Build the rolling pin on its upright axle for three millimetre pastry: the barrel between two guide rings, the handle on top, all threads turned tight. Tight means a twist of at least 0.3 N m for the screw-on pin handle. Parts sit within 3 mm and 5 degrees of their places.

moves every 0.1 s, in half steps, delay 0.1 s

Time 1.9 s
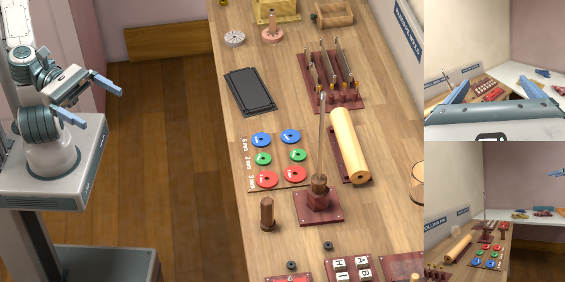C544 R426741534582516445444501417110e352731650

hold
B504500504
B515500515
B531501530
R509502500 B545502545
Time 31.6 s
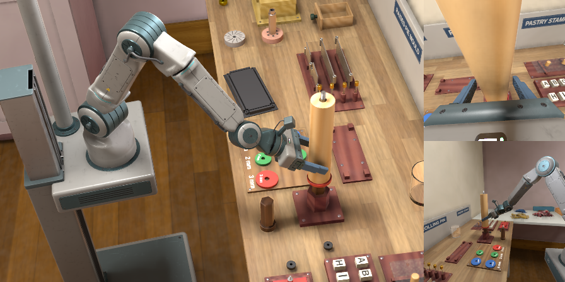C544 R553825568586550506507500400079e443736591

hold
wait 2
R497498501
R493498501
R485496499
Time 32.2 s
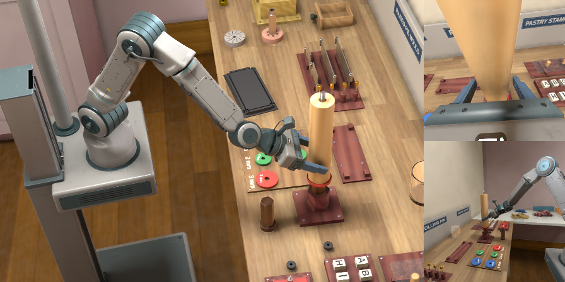C544 R552825568586550506507500400079e443736591

R476496498
R464498499
R452504501500498500500
R442516507499494502500
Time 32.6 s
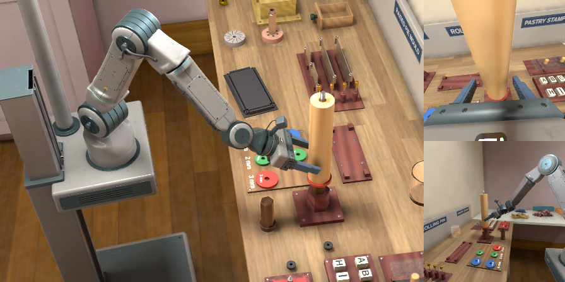C544 R545825568586550506507500400079e439733592

R436532518499490502500
R437550532500484504500
R438564544499478506500
R440574552498472508500
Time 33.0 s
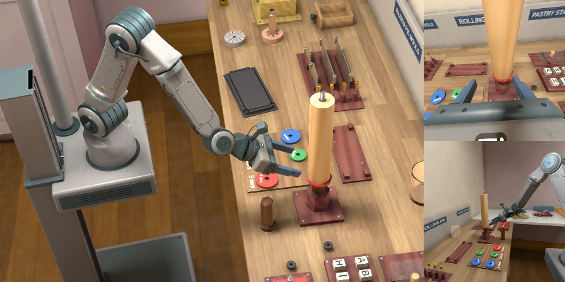C544 R532835574584552515518500402079e437733591

R442578557498468508500
R443580560498468508500
R445576559498468508500
R455564551499472506500
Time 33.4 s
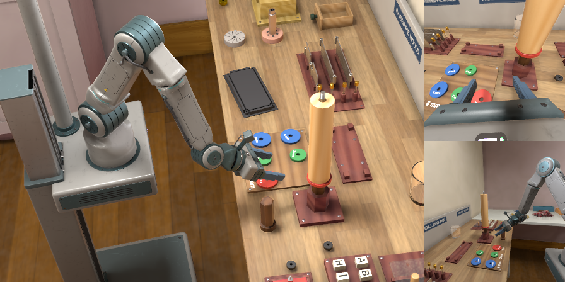C544 R520851586576557532539499408079e443737586

R465552540499478506500
R474538527500484504500
R482524520499490502500
R491512509499496502500
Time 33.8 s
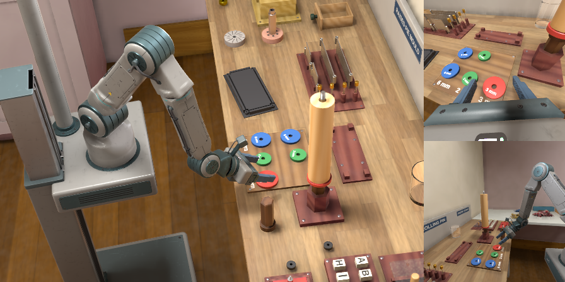C544 R514859593570559541550500414079e448741583

hold
R500500500
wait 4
R501502498
hold
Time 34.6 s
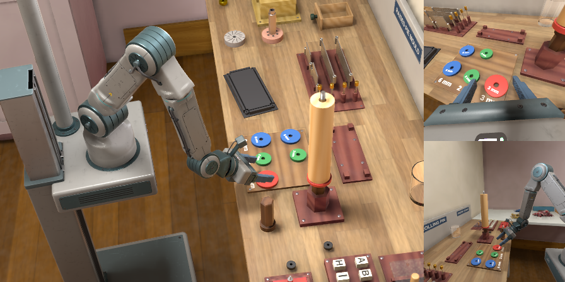C544 R513860593569560541551500414079e448741583

hold
hold
R504506502
R507516504
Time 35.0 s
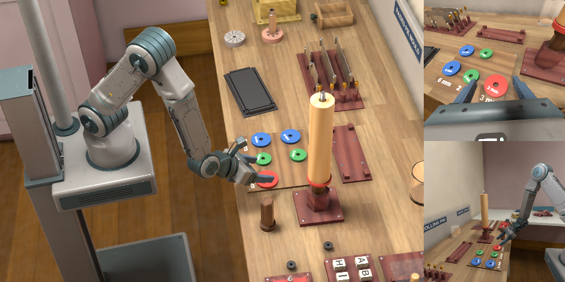C544 R514860593569560541551500414079e449742583

R512530504
R513540505
R513540505
R511534506
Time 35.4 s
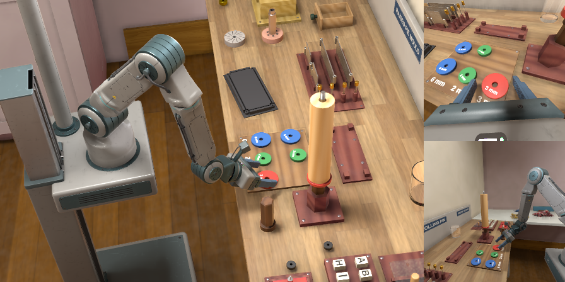C544 R516868594569560541551500414079e455748580

R506522506e515520485
R504512502e506512489
hold
R500500500
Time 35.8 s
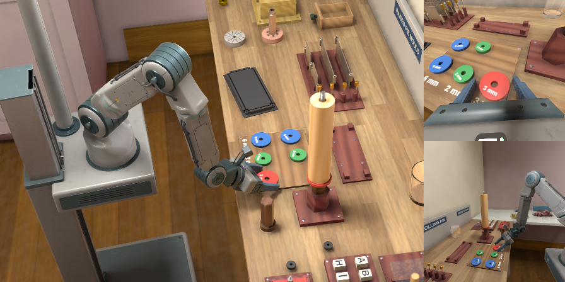C544 R517871594569560541551500414079e457750578

hold
hold
R500500500500500500476
hold
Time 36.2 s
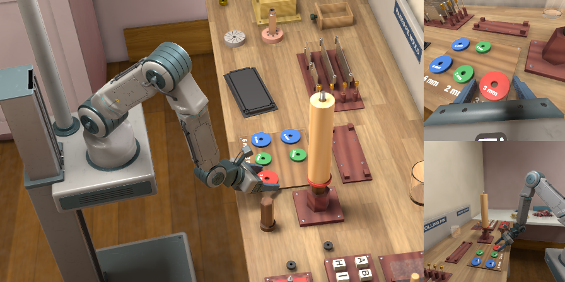C544 R517871595569560541551500414073e457750579

R500498500
hold
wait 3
R500498500
R500494500
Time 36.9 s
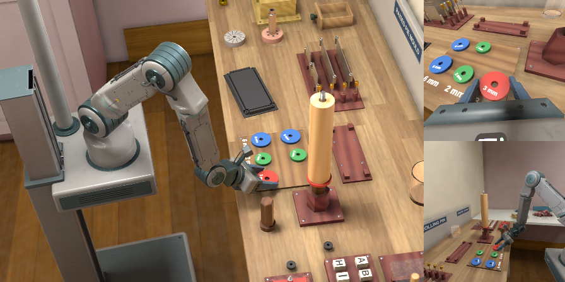C544 R517871595569560541551500414065e457750579

R500484500
R499470497
R501452494
R501434489
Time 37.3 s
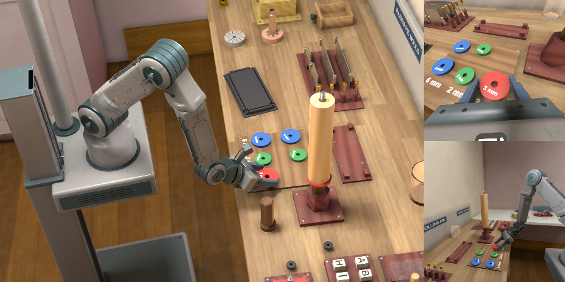C544 R517866594569560541551500414065e453746581

R503416486
R504404484
R503398481
R504396480
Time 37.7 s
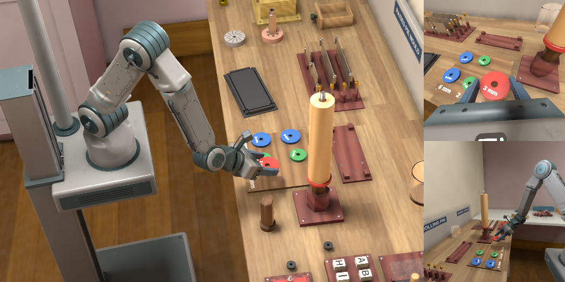C544 R518848591569560541551500414065e439734589

R505396478
R506396476
R507396474500502500500
R510396473500506500500
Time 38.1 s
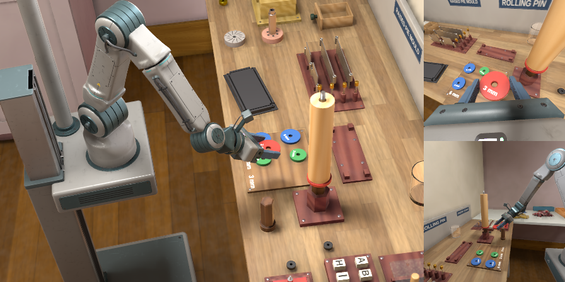C544 R519826586569560541551500414065e426727598

R511396472501508498500
R511396472501508498500
R512398470500510500500
R512398470500510500500
